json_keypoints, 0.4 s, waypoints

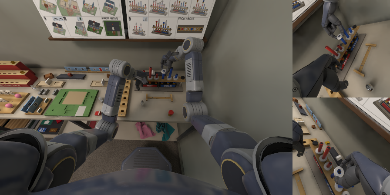R 624 -101 170, -6 9 -99, 87 50 -1, 19, tips 16 22 125, 15 68 125, 7 45 63, -10 43 56, -22 42 51. L 514 46 134, 0 0 -100, -85 53 0, 28, tips 15 -17 125, 15 -76 126, 6 -43 74, -10 -40 66, -22 -40 59. Base. Camera 105 2 609, 56 2 -83, 3 -100 0
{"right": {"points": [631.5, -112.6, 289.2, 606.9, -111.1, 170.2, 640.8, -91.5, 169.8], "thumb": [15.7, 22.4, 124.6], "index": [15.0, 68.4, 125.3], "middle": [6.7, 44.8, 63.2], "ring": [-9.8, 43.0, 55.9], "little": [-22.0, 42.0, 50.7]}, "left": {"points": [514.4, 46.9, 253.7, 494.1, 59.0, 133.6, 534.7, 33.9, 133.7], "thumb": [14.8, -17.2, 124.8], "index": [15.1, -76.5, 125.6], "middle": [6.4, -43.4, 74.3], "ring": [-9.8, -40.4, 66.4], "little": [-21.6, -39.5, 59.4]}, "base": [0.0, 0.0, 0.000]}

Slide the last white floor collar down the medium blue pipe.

{"right": {"points": [630.9, -112.6, 265.7, 612.7, -107.3, 146.6, 633.7, -95.2, 146.4], "thumb": [17.0, 35.2, 121.7], "index": [16.9, 56.2, 122.5], "middle": [6.7, 44.8, 63.1], "ring": [-10.0, 42.4, 55.8], "little": [-21.7, 42.1, 50.6]}, "left": {"points": [514.4, 46.9, 253.6, 494.2, 59.0, 133.6, 534.5, 34.0, 133.7], "thumb": [14.6, -17.4, 124.8], "index": [15.1, -76.3, 125.6], "middle": [6.4, -43.3, 73.6], "ring": [-9.8, -40.5, 66.4], "little": [-21.4, -39.5, 59.4]}, "base": [0.1, 0.2, 0.000]}
